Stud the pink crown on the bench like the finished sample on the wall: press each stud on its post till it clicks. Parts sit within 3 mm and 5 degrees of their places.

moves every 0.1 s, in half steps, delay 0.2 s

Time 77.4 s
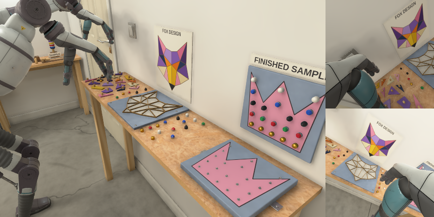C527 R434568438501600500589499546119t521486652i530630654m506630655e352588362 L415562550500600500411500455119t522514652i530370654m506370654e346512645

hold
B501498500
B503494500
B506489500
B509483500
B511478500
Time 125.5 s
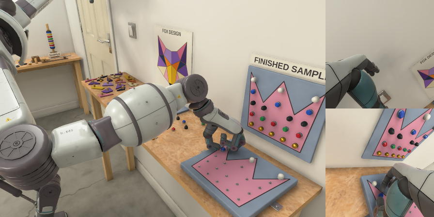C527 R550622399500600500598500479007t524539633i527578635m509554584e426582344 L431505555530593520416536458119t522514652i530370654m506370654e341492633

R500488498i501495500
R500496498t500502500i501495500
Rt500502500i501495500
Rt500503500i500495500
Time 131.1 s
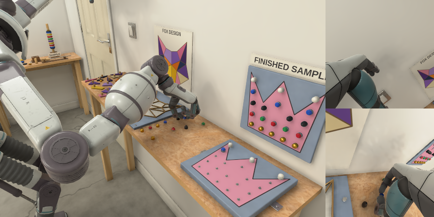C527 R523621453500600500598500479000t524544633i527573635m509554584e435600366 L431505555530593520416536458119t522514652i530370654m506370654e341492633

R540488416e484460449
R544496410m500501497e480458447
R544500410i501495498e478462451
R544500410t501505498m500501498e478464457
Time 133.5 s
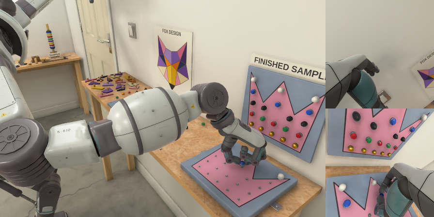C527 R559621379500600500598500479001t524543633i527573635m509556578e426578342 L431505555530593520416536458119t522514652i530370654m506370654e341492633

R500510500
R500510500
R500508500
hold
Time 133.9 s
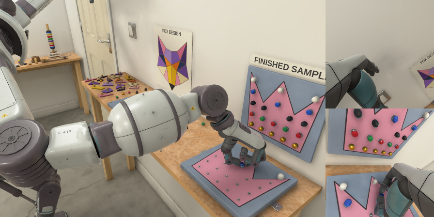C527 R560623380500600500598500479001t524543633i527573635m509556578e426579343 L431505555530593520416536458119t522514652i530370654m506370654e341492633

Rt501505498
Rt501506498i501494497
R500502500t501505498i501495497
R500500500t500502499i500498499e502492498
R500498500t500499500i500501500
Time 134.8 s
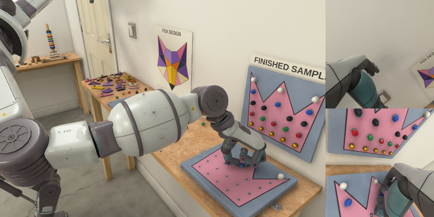C527 R559623380500600500598500479003t524542633i527574635m509556578e426578342 L431505555530593520416536458119t522514652i530370654m506370654e341492633

Rt500497500
R500496500t500498500i500503500m500499506
R500490500m500499507
R500486500t500503500i500498500m500498513
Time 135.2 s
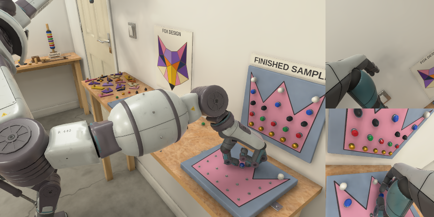C527 R559623380500600500598500479007t524539633i527577635m509556580e426578342 L431505555530593520416536458119t522514652i530370654m506370654e341492633

R500484500t500506500i500495500
R500484498
R500488496i501495500
R500494496t500502500i501495500
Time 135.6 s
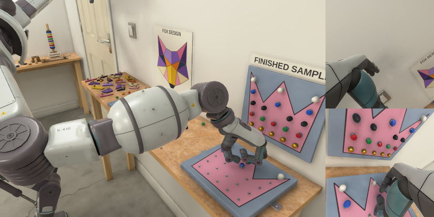C527 R559619379500600500598500479000t524544633i527574635m509554592e426577342 L431505555530593520416536458119t522514652i530370654m506370654e341492633

R500500498t500502500i501495500
Rt500503500i500495500
R500504500t500503500i500496500
R500506500t500504500
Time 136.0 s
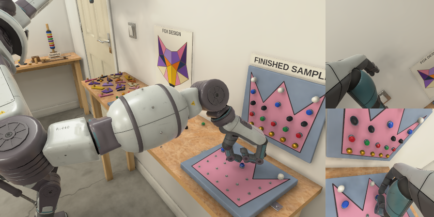C527 R559619379500600500598500479000t524546633i528568635m509554592e426576342 L431505555530593520416536458119t522514652i530370654m506370654e341492633

R500510500t500504500
R500514500t500499500
R500520500t500501499i500497499m500500499
R500524500m500500497
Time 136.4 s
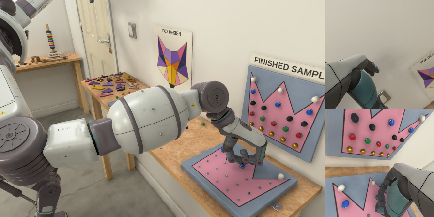C527 R560620379500600500598500479000t524549633i528566635m509554592e426577342 L431505555530593520416536458119t522514652i530370654m506370654e341492633

R498532500t501505498i501495498m500500496
R498538500t501507497i501493497m500500496
Rt501507497m500500496
Rt501507498i501493498m500500496
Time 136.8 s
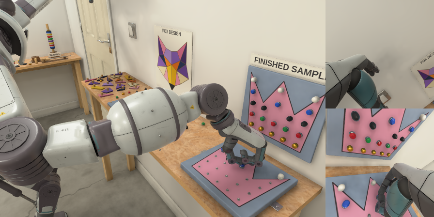C527 R560621379502600500598499479000t524549631i528564633m509554588e426578342 L430504556530593520416536458119t522514652i530370654m506370654e341492633

Rm500500496
Rm500500496
R498530500m500500496
R498516500m500500496
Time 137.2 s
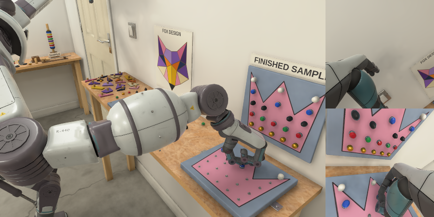C527 R560621379501600500598499479000t524549631i528565633m509554583e426578342 L430505556530593520416536458119t522514652i530370654m506370654e341492633

R496496502
R487478519t501502499i500498499m500500502
R476464537t500495500i499507500m500500507
R463468562t500490501i498513501m500500508
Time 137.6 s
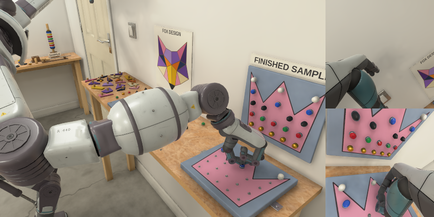C527 R559620380500600500598500479000t524549632i528564634m509554580e426577342 L432505555530593520416535458119t522514652i530370654m506370654e341492633

R453484580t500490502m499500508
R450498590t500494501i499507501m499501507
R452502590e502514508
R450502590e507518514
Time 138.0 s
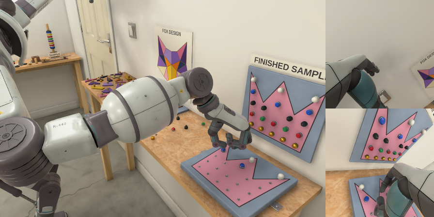C527 R549615397501600500598499479006t524540634i526577635m508554591e425578341 L431505555530593520416536458119t522514652i530370654m506370654e341492633

R448500590m500500501e511524520
R448500592e513530523
R450502592e515532529
R452502590
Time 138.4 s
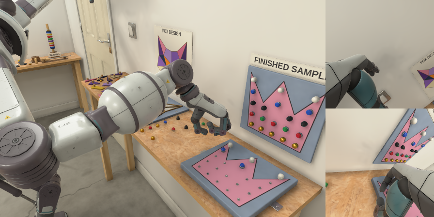C527 R538616416501600500598499479007t524539633i526578635m508554593e427582345 L431505555530593520416535458119t522514652i530370654m506370654e341492633

R452504586
R455508576
R463510564
R474510549
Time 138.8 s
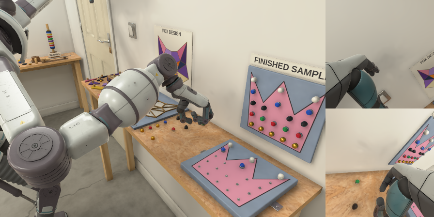C527 R527617435500600500598499479007t524539633i526578635m508554593e430590353 L431505555530593520416535458119t522514652i530370654m506370654e341492633

R479510535
R491504518
R496502506
hold
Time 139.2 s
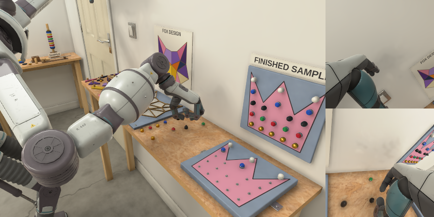C527 R523618443500600500598500479007t524539633i526578635m508554593e432595357 L431505555530593520416536458119t522514652i530370654m506370654e341492633

hold
R500520506
R500538510500502500500
R500542508
R502534502e494506496
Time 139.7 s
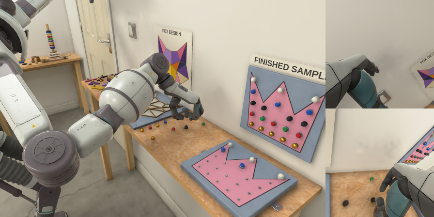C527 R523621444500600500598500479007t524539633i526578635m508554593e431597358 L431505555530593520416536458119t522514652i530370654m506370654e341492633

R500526500
R500516500t500502500i500498500
R500510500t500505500i500495500
R500506500
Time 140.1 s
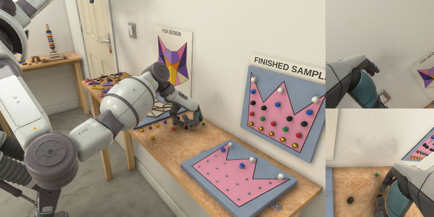C527 R523628445500600500598500479007t524539633i526578635m508554593e430598358 L431505555530593520416536458119t522514652i530370654m506370654e341492633

Rt500504500i501495500
R500500500t500503500i501495500
Rt500500499i500498499m500500499
Rt501502498i501497498m500500497
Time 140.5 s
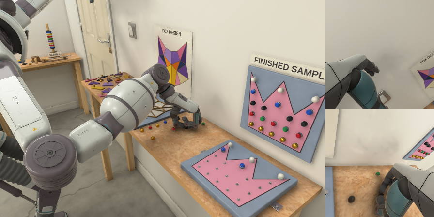C527 R523629445500600500598500479000t524543634i527573636m508554593e430598358 L431505555530593520416536458119t522514652i530370654m506370654e341492633

R500500500t501505497i501495497m500499496
R500486500i501495498m500500496
R502472498t501506498i501494498m500500496
R505458488t501507497m500500496
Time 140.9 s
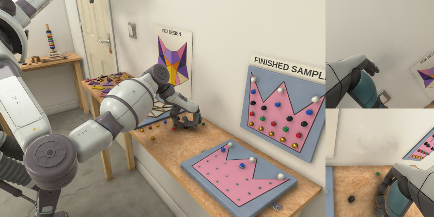C527 R523629445500600500598500479000t524543633i527572635m508554590e430598358 L431505555530593520416536458119t522514652i530370654m506370654e341492633

R511452474i501494497m500500496
R520460445t501506497m501500496
R529474421t501506498i500495497m501500496
R534488408m500500496
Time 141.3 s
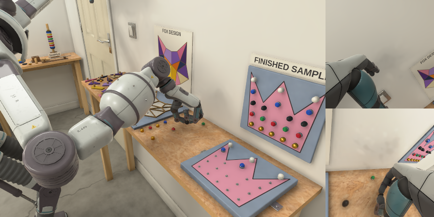C527 R525619440500600500598500479000t524543633i527572636m508554585e431593354 L431505555530593520416536458119t522514652i530370654m506370654e341492633

R536496402t501506497i501494497e472446445
R538500402t501508496i501493496m500501498e470446447
R538498402t501509496i501492496m500501498e472450455
R534500406i502491495e474454461
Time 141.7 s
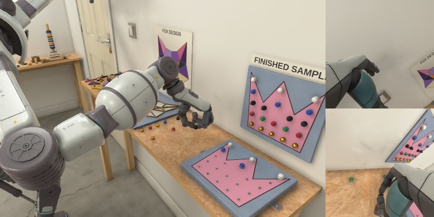C527 R533617417500600500598500479000t524543633i527572636m509555580e425581343 L431505555530593520416536458119t522514652i530370654m506370654e341492633

R530502413t502511495i502490495m500501499
R527506427t502512494i502489494
R522510443
R514516463
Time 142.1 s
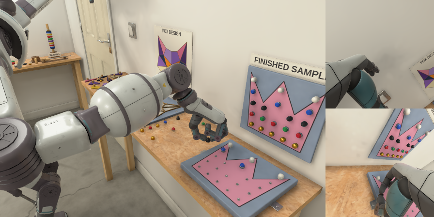C527 R539617400500600500598500479000t524543634i527572636m509556578e420573336 L431505555530593520416536458119t522514652i530370654m506370654e341492633

R509518478t502510495i502490495
R504512492t502509496i502491496
Rt501506497i501495497
R500500500
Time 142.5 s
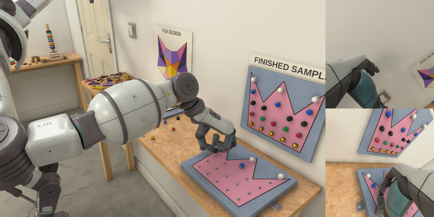C527 R542620393500600500598500479000t524543634i527572636m509556578e419573335 L431505555530593520416536458119t522514652i530370654m506370654e341492633

hold
hold
R500504500
R502508500
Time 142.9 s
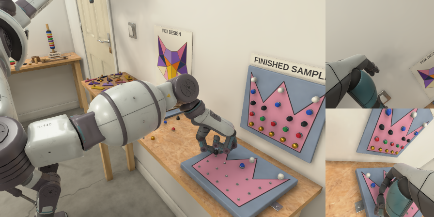C527 R542621393500600500598500479000t524543633i527572636m509556578e419573335 L431505555530593520416536458119t522514652i530370654m506370654e341492633

R502508500
R500508500
R498510500
R500510500
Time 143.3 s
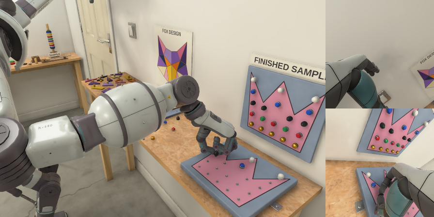C527 R543622393500600500598500479000t524543633i527572636m509556578e419574336 L431505555530593520416536458119t522514652i530370654m506370654e341492633

R500506500
hold
hold
Rt501505498i501495498
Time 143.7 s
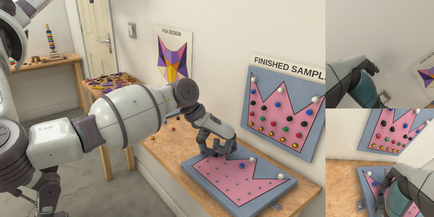C527 R543623393500600500598500479001t524543633i527572635m509556578e419574336 L431505555530593520416536458119t522514652i530370654m506370654e341492633

R500500500t500502499i500498499
Rt500499500i500501500
hold
Rt500498500i500501500
R500498500i500502500
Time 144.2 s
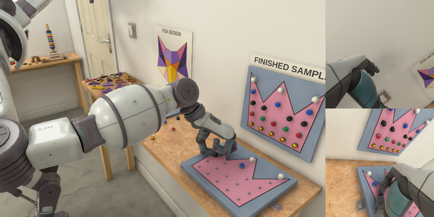C527 R543623393500600500598500479002t524542633i527573635m509556578e419574336 L431505555530593520416536458119t522514652i530370654m506370654e341492633

Rt500497500i499504500
R500496500t500497500i499505500m500499503
R500492500m500498508
R500486500t500503500i500497500m500499514
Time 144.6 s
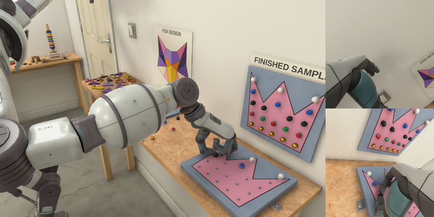C527 R543623393500600500598500479006t524540633i526577635m509556579e419574336 L431505555530593520416536458119t522514652i530370654m506370654e341492633

R500480500t500507500i501495500
R500478498t500506500i501495500
R500484496t500504500i501495500
Rt500502500i500495500
